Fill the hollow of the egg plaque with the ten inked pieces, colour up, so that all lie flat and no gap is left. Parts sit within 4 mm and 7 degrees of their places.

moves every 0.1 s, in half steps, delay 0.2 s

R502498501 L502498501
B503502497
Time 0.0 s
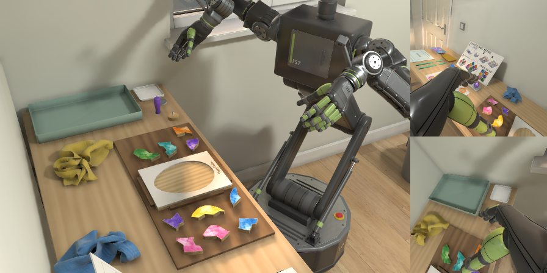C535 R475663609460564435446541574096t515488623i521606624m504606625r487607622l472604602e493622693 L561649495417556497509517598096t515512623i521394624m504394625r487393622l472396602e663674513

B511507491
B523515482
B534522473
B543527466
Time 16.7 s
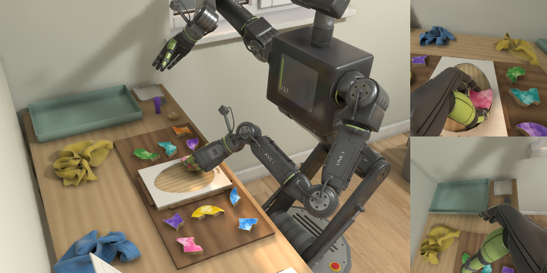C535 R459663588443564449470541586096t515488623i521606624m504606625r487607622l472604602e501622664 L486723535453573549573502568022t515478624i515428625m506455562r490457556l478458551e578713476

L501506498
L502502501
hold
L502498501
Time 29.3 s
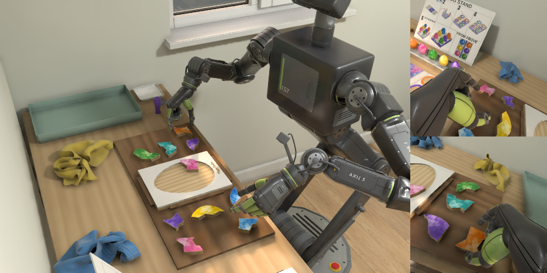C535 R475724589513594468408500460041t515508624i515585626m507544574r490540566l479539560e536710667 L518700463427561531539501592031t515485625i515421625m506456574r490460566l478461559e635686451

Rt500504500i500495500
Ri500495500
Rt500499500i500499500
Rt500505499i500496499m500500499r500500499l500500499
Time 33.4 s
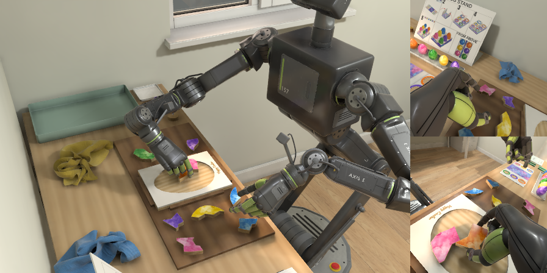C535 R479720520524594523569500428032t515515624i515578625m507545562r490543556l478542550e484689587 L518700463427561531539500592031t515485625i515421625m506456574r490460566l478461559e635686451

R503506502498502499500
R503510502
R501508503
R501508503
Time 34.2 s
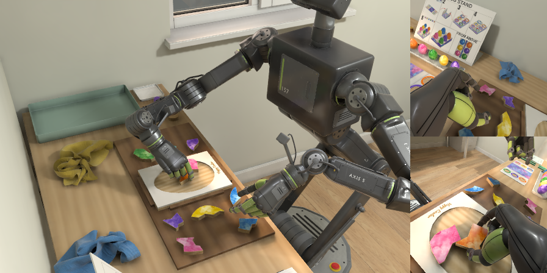C535 R480723520524594523569500427032t515515624i515578625m507545562r490543556l478542550e484691588 L518700463427561531539500592031t515485625i515421625m506456574r490460566l478461559e635686451

R503504502
R502502504
Rt501509499i501491499
Rt500503500i500497500
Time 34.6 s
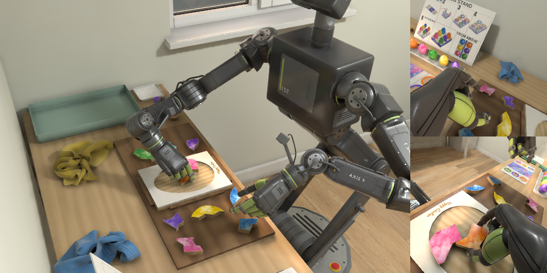C535 R480725520524594523569500427032t515515624i515578625m507545562r490543556l478542550e485691588 L518700463427561531539500592031t515485625i515421625m506456574r490460566l478461559e635686451

Rt500499500i500501500
Rt500497500i500503500
Rt500495500i500505500
Rt500495500i500505500m500499505r500498504l500498504
Rt500497500m500499506r500499503l501497504
Ri500501500m500500507r500498506l500499504
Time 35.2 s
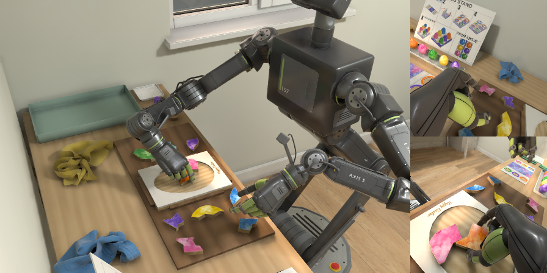C535 R480725520524594523569500427037t515512624i515582625m507545562r490543556l478542550e485692589 L518700463427561531539500592031t515485625i515421625m506456574r490460566l478461559e635686451

Rm500500506r500499504l500500502
Rm500500505r500500504l500500502
Rr500500502
Rm500500502r500500502l501500502
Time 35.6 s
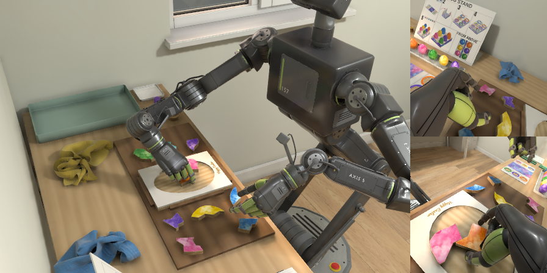C535 R480725520524594523569500427041t515509624i515585625m507544571r490541562l478540555e485692589 L518700463427561531539500592031t515485625i515421625m506456574r490460566l478461559e635686451

Rr500500502
Rr500500502l500500502
hold
Rr500499501
R502498504l501500501
hold
Rl501499501
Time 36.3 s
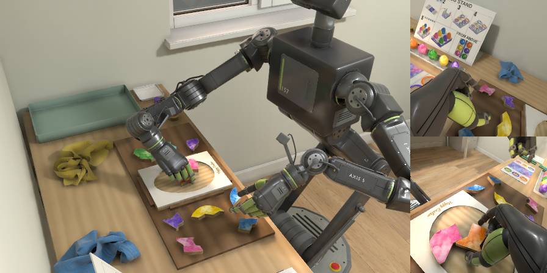C535 R480725520524594523569500427041t515508624i515585625m507544574r490541566l478540559e485692589 L518700463427561531539500592031t515485625i515421625m506456574r490460566l478461559e635686451

hold
hold
R501452503 L492502505498494499500t500498500i500502500
R501404503e478456501 L484504507498486496500t500493499i500507499m500500498r500500499l501500499
R497370508500506500500 L470508514498474492500t500498500i500502500m500500501r500499500l501500500
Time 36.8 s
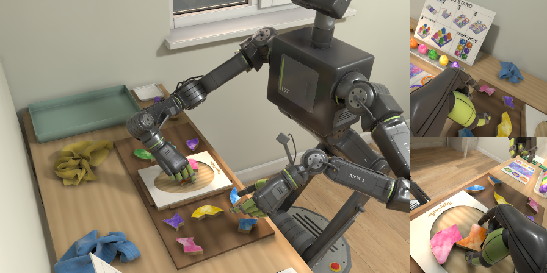C535 R481724520525594523569500427041t515509624i515585625m507544574r490540566l479539560e485692589 L518700463427562530539501592031t515485625i515421625m506456574r490460566l478461559e635686451

R495366516502516497500 L456512517496464491500t500494499i500505499m500500499r500500499l500500499
R489404529504528493500 L444516522497454489500t500499500i500501500m500500501r500500501l500500501
R485456543505540492500 L437516525497450486500t500495499i500506499m500500499r500500499l500500499
R482488555506550490500 L434516527500448486500t500502501i500499501m500500501r500500501l500500501e339536557
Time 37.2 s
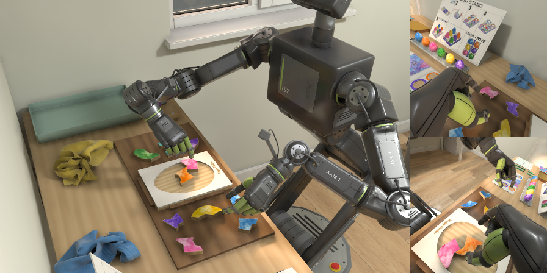C535 R480698522527594521563499422041t515509624i515585625m507544574r490540566l479539560e480682590 L511703464426566513518500598023t515479624i515427625m506457574r490460565l479461559e620699454

R481496557506554487500 L436516523500450486500
R485500550503548488500 L445512520500456488500
R490500543502538489500 L454510516501464491500t500501500e405510565
R491498537503534492500 L458506514503466492500e420540613
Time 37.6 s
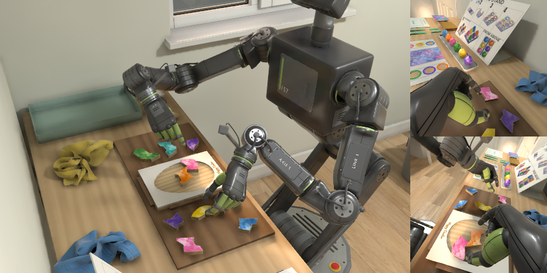C535 R476695533541590513531499405041t515509624i515585625m507544574r490540566l479539560e478685605 L497708468433573487481500598024t515480625i515426626m506457574r490460566l479461560e587708466

R488498542502542489500 L452518512504460490500e416540646
R485500554500550488500 L445534515506454487500e412508641
R483502560499554487500 L442544518505452489500e415474605
R483500560499556487500 L444550517505456492500e425450566
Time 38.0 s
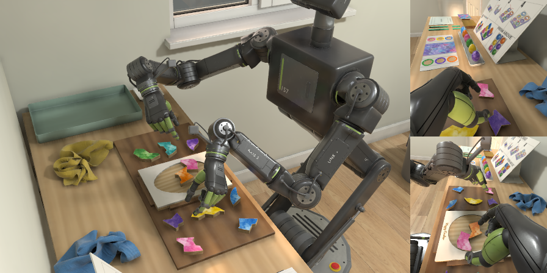C535 R474695541550587500501499400041t515509624i515585625m507544574r490540566l479539560e480689620 L487712471445579472454499589025t515481625i515426626m506457574r490460566l478461560e568713488

R486500560497556486500 L460544508506468494500e444450533
R487500558494556487500 L477530502505480496500e463462510
R489500559493554489500 L493516500501490498500e480478502
R488498561493554489500 L500502500500496500500
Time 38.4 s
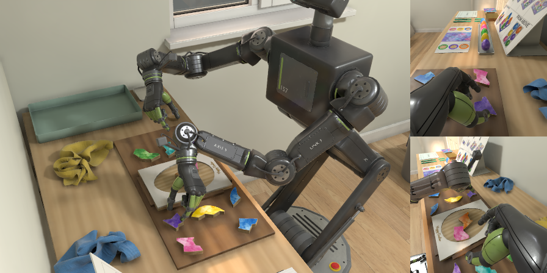C535 R470695554554581476460499408041t515509624i515585625m507544574r490540566l479539560e487691642 L477722474460583462431500572025t515481625i515426626m506457574r490460566l478461560e552705504

R489498559492554490500
R492500554492552490500e566490572
R493502552491550492500e574538540
R492504554489552491500e583560526
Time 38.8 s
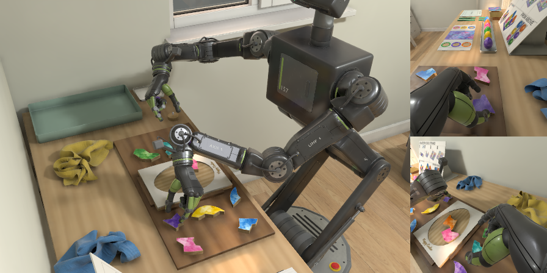C535 R466695566545575451427499432041t515509624i515585625m507544574r490540566l479539560e500685664 L476723474462583461429500570025t515481625i515426626m506457574r490460566l478461560e549702504

R493504557488554493500e587558519
R492508559489556495500e589560509 L503500499
R493514557489554495500
R494520551489550498500
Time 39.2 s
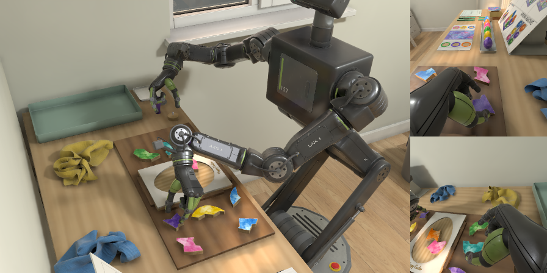C535 R463695577525567430406499465041t515509624i515585625m507544574r490540566l479539560e517694671 L476723474462584461429500570025t515481625i515426626m506457574r490460566l478461560e549703504

R497520538491538499500
R498514525494526499500
R500508512498514499500
R501502503
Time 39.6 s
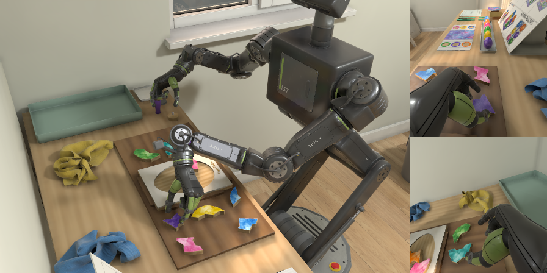C535 R461699587501561421400499498041t515509624i515585625m507544574r490540566l479539560e535706670 L476723474462584461429500570025t515481625i515426626m506457574r490460566l478461560e549703504

R503500499500500500500
R503498499
hold
hold
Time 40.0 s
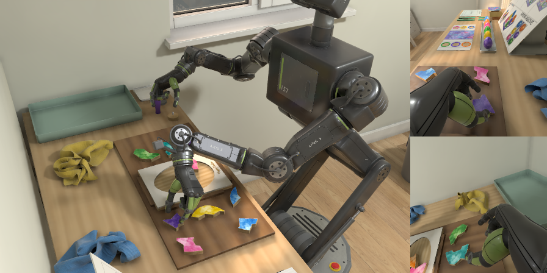C535 R461700588498561421400499502041t515509624i515585625m507544574r490540566l479539560e538708669 L476723474462584461429500570025t515481625i515426626m506457574r490460566l478461560e549703504

R502498497
R503498495 L502498497
R503498495
hold
hold
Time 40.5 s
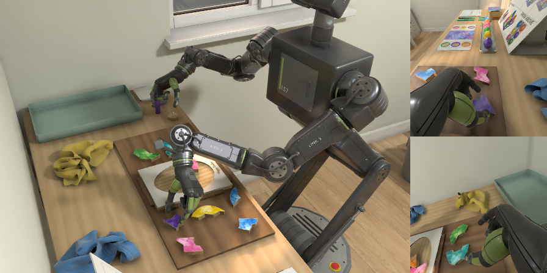C535 R461700587499561421400500501041t515509624i515585625m507544574r490540566l479539560e537708669 L476723473462584461429500570025t515481625i515426626m506457574r490460566l478461560e549703504

hold
L502502501
L503510502e500500496
L503520502e502500489
L503524499t500494500i500506500e501498487
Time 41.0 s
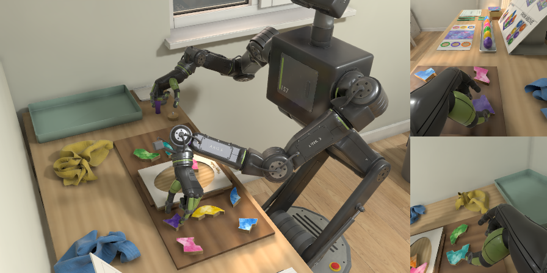C535 R461700587499561421400500501041t515509624i515585625m507544574r490540566l479539560e537708669 L476724474461584461429500570025t515481625i515426626m506457574r490460566l478461560e549703504

L503520499503500499500e502498489
L503512499t500495500i500506500e500498493
L503506499t500495500i500506500e499498497
L503502499500500500500t500498499i500503499
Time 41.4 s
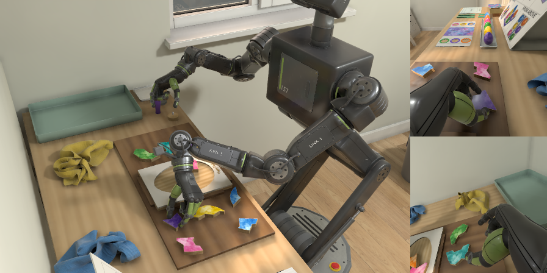C535 R461700587499561421400500501041t515509624i515585625m507544574r490540566l479539560e537708669 L476728474462584461429500570018t515476625i515430626m506457574r490460566l478461560e550702502

Lt500494498i501507498m500500499r500500498l500500499
Lt500490497i501511497m500500497r500500497l501500497
Lt500488497i501511497r500500497
Li501511497m500500497r500500497l501499497
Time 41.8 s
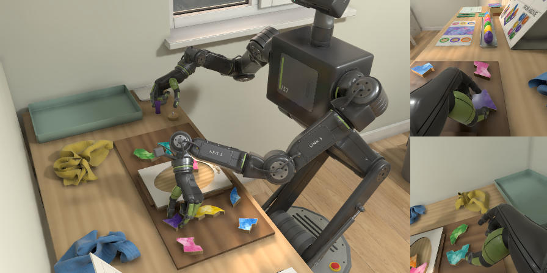C535 R461700587499561421400499501041t515509624i515585625m507544574r490540566l479539560e537708669 L476729474462584461429500570016t515475624i515432625m506457574r490460565l478461559e550702501

Lt501489498m500500497r500500497
Lm500500497r500500497l500500498
Lm500500497r500500497l500500498
hold
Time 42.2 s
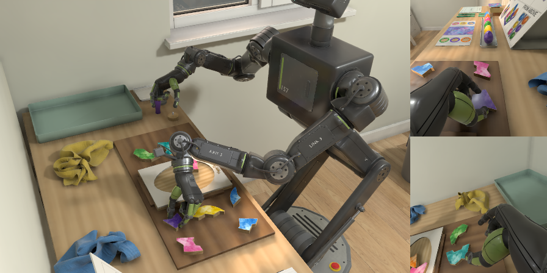C535 R461700587499561421400500501041t515509624i515585625m507544574r490540566l479539560e537708669 L476729474462584461429500570015t515475624i515433625m506456570r490460561l479460556e550702501

L502494501m500500497r500499497l500499498
L500480500
L500462500m500500497l500499498e496502518
L503446502500506500500e499512535
